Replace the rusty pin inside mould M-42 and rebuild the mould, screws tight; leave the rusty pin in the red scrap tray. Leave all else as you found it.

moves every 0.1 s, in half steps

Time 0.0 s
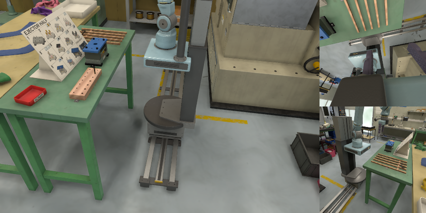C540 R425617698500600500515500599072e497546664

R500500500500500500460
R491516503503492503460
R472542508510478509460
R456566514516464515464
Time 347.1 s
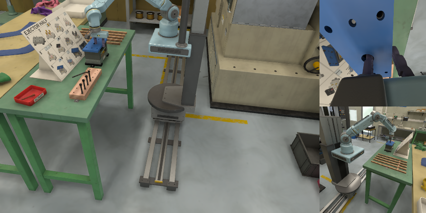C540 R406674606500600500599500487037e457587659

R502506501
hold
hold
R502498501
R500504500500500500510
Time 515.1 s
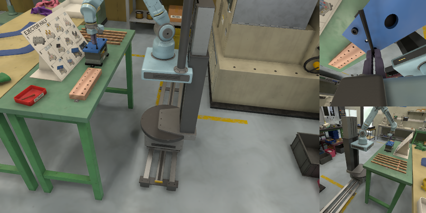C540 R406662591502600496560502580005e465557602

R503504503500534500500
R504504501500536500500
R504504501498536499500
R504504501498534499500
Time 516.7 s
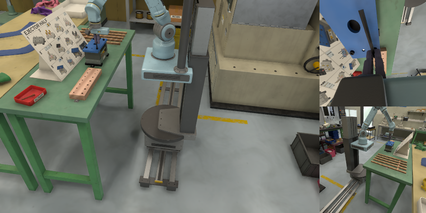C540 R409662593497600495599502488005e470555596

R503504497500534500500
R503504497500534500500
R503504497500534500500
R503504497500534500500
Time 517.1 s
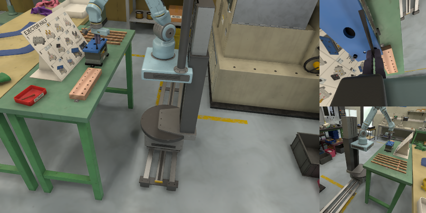C540 R410662593496600497593502463005e472555594

R503504497498534499500
R503504497498536499500
R504504495500536500500
R503504497499528502500
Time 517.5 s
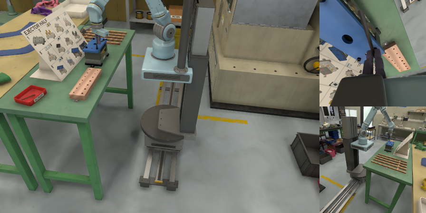C540 R411662592496600499581502441005e473556591

hold
hold
R499500497498492499500
R496496499496484499500
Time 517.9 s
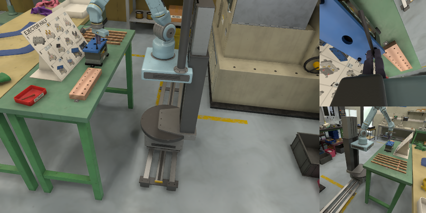C540 R411662592496600498582502442005e473555591

R496496499496488500500
hold
R499498497499498502500
hold
hold
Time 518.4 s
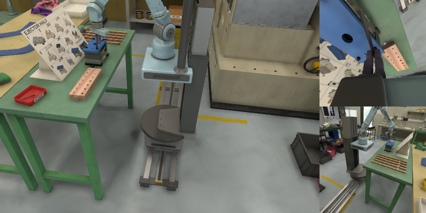C540 R411662592496600497584501446005e473555592

R499492497
R499486497500496500500
R498482495500480500500
R498482495502462501500
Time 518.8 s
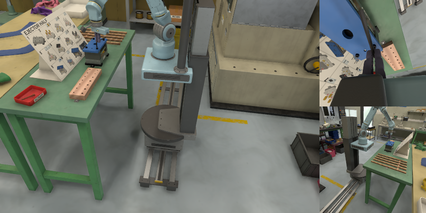C540 R411659592497600496589501455005e474554593

R497486497504446501500
R497492497504436501500
R497498497504432501500
R500498496504430501500
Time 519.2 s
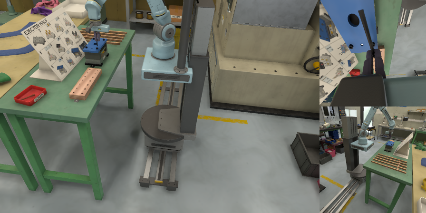C540 R410658591497600497600503502005e475554596

R498498495504430500500
R498498495504432500500
R498498495504430501500
R498496495504430501500
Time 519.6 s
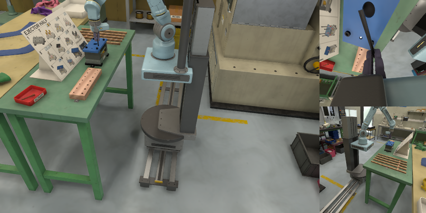C540 R410657590498600499585503553005e474553599

R497498497504430501500
R497498497504432501500
R498498495503432503500
R497498492501432503500
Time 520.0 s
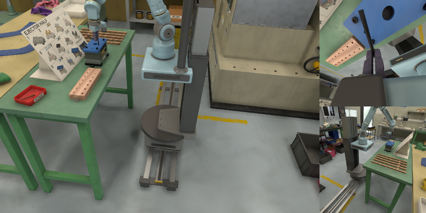C540 R409657589496600500547502588005e473553601

R496498494500432504500
R498498495500430504500
R498498493500430504500
R497498492499430504500
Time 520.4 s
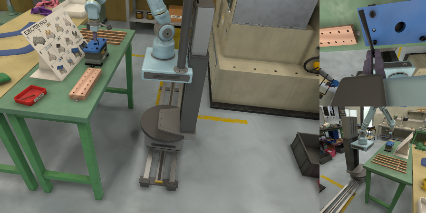C540 R408656587494600497496503600005e473553604

R498498495499432504500
R498498495499430504500
R498498495500430504500
R498498495500432504500
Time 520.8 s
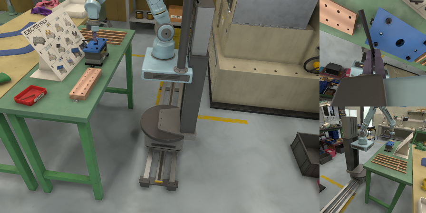C540 R408656586494600493446502584005e472553608

R498498493499438504500
R498498495499446504500
R499498497499468502500
hold
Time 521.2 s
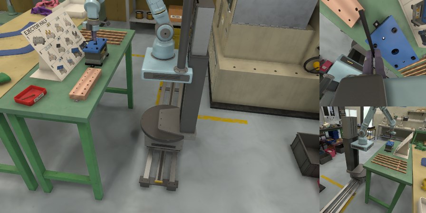C540 R408655585494599491422502563005e471553611

R500500500
hold
R500502500500500500500
R502512501502498501500
R501522503
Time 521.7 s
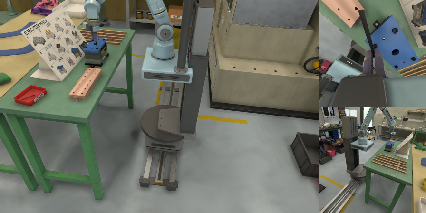C540 R408657585494599491422501562005e470553611

R499524502500498500500
R500518500
R500512500
R500508500
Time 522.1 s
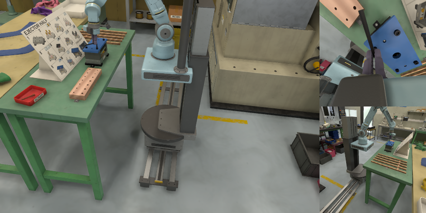C540 R408661585495599491421501561005e468555611

hold
hold
R500502500500502500500
R502504501
R503504503500502500500
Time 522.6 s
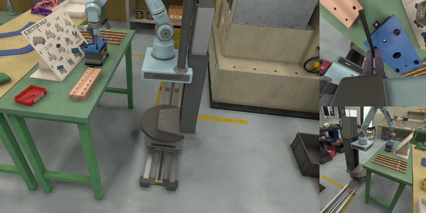C540 R408661586494599491422501562005e468555611

R503502503
R503502503501508498500
R501502503501520498500
R499504502503526497500
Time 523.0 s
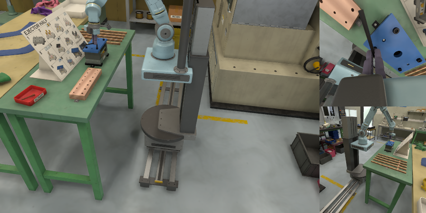C540 R408661586493599492428501569005e468554610

R499504502505522493500
R499506502505520491500
R499506502508520490500
R499504502508518490500
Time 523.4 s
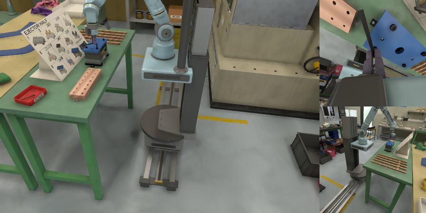C540 R407661586498600497439501579005e467555607

R499504502506518490500
R497504501505518491500
R497506501506518490500
R499504502505522491500
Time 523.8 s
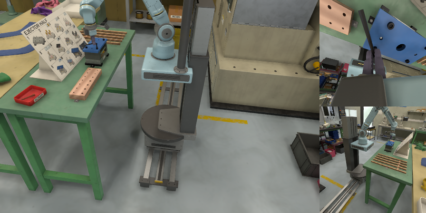C540 R406661586505600501450501587005e464557605

R499504504501528496500
R499502504500532500500
R499504504500534500500
R500504504501536498500
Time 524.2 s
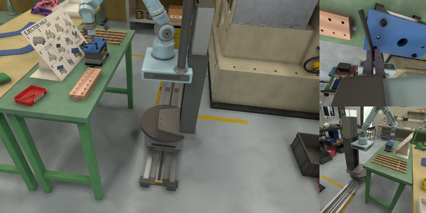C540 R406661587505600500472501596005e463558604

R500504504500536500500
R500504504500536500500
R500504504500534500500
R500504504499534497500
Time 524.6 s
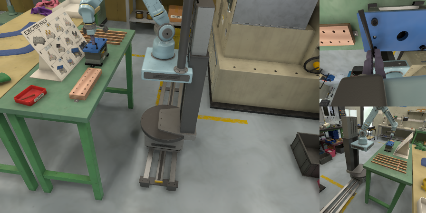C540 R405661588505600499498501600005e464558603

R500504504501536498500
R502504505500536500500
R502502505500534500500
R502500505501536498500
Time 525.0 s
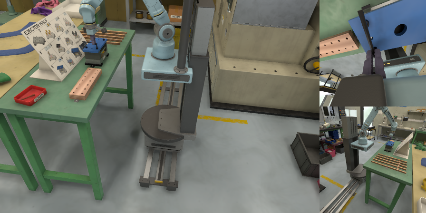C540 R405662589504600498524501597005e464557602

R502502505501536498500
R502504505499536497500
R502504505499538497500
R503504503501534498500
